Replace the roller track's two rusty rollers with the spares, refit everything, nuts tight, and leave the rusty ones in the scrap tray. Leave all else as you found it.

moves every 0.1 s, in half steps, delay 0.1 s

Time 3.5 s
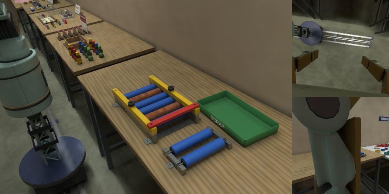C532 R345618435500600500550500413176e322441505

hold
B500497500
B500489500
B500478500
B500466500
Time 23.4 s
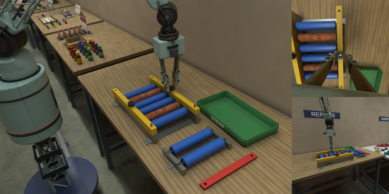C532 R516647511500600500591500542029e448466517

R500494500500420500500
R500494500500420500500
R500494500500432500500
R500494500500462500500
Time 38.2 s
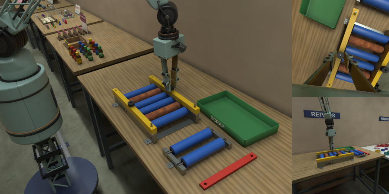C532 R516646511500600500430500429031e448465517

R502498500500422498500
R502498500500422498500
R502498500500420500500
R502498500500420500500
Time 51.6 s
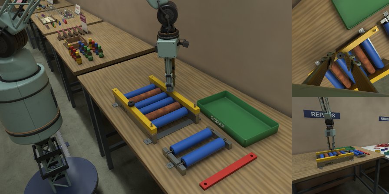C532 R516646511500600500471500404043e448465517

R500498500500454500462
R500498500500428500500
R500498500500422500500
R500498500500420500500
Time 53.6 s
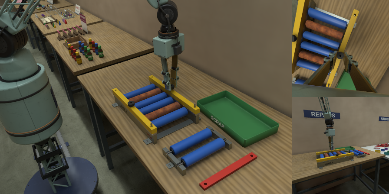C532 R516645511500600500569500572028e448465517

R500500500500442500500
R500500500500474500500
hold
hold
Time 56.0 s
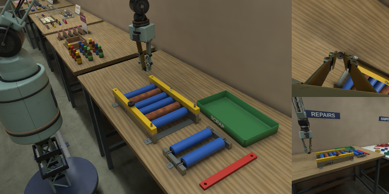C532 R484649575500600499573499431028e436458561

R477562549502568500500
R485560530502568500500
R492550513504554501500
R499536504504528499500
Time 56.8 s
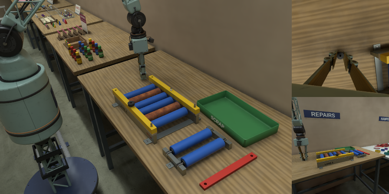C532 R479668586500600500517500401029e445471573

hold
R500500500500500500514
hold
hold
hold
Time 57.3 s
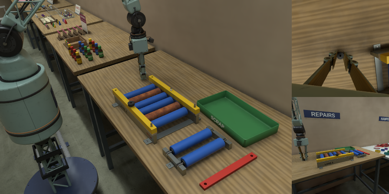C532 R479668586500600501517500401032e445471573

hold
hold
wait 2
R500478498
R499456496500506500506
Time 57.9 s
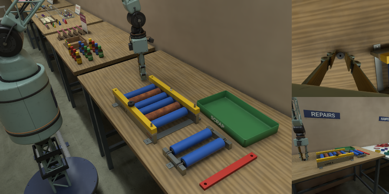C532 R479667586500600500517500401043e445471573

R497450483500532500500
R497458469500558502500
R497462447500570502500
R494462428500572502500
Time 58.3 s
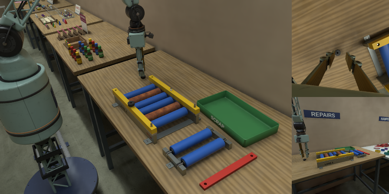C532 R478657581500600501487501401049e439463568

R494468420500574502500
R492474417498574502500
R492476415498572502500
R492476415498572502500
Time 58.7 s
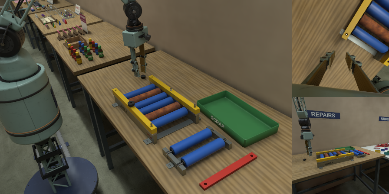C532 R476650564500600501436501423049e436456555

R492478415498572502500
R491480415498572502500
R493482413496572501500
R493482413496572501500
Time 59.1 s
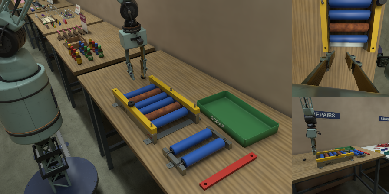C532 R474645545500600502405501469049e433451541

R492484415498572502500
R493484413498572502500
R491484413496572501500
R491486415496572501500
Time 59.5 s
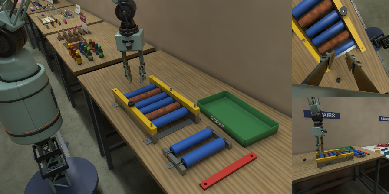C532 R473642526500600502403500524049e429448527

R493486413496572501500
R493486413498572502500
R493488413498574502500
R493490411496574501500
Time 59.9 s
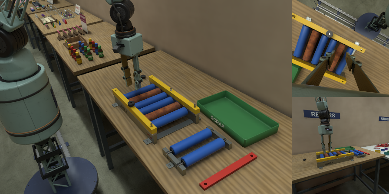C532 R471638507500600502431499572049e425445515

R492492415496572501500
R493494422496570501500
R495498436496572501500
R496502453496568501500
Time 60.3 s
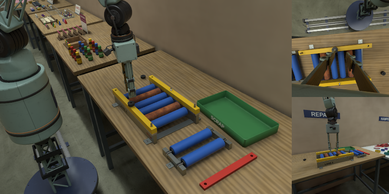C532 R469637489500600502479498598049e422445503

R497504471496540501500
R499506484498512502500
R501504492
R501502496498500500500
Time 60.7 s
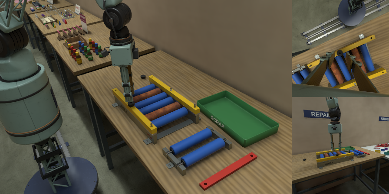C532 R468638484500600501505499600049e421446498

hold
hold
R500516500
R500532500
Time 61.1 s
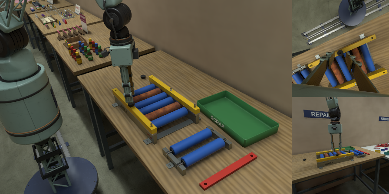C532 R468638483500600500505500600049e422446498

R502538500
R500532500
R500524500
R500518500
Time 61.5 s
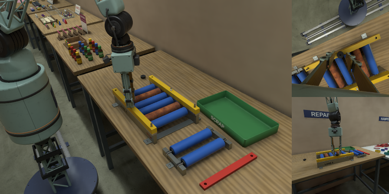C532 R468645483500600500505500600049e427450497

R500508500
hold
R500500500500500500460
R500500500500500500460
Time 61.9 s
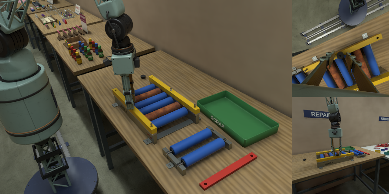C532 R468647484500600500505500600049e429452496

R500500500500500500460
R500500500500500500460
R500500500500500500468
hold
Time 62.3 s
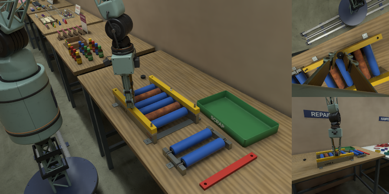C532 R468647483500600500505500600030e429452496

hold
hold
R502500500500484500500
R502500500500466500500
R500500500500460500500
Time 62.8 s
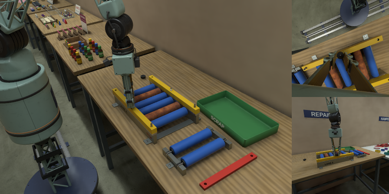C532 R468647483500600500496500600030e429452496

R500500500500462500500
R500500500500462500500
R500500500500460500500
R500500500500460500500
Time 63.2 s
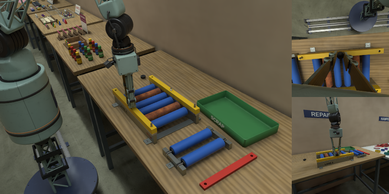C532 R468647484500600500467500594029e429452496

R500500500500458500500
R500500500500444500500
R500500500500430500500
R500500500500422500500
